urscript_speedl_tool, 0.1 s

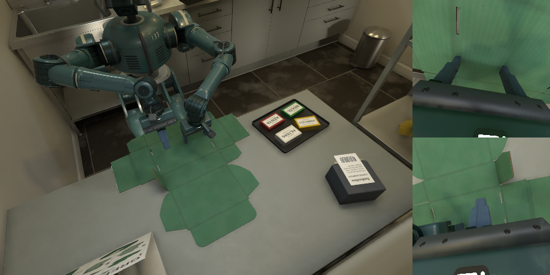R -172 636 512, 19 90 -39, -90 0 -44, 0. L -81 725 626, -11 97 20, -89 0 -46, 79. Base. Camera 1542, -4 76 65, 100 5 0

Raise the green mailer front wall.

speedl(in_tool([-0.224, -0.092, -0.111, 0.03, 0.20, 0.00]), a=5) # right
rq_move(255) # right
speedl(in_tool([0.000, 0.000, 0.000, 0.00, 0.00, 0.00]), a=5) # left
rq_move(70) # left
set_base([0.000, 0.000, 0.00])
